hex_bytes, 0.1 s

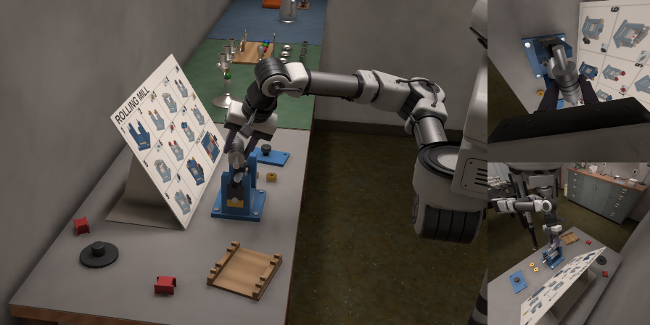R -9 622 1167, -32 91 26, -94 -33 -4, 38. Base. Camera 788, 1 49 87, 100 -1 0

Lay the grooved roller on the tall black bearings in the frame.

7F27BC8527EE7E489FFF8800800800
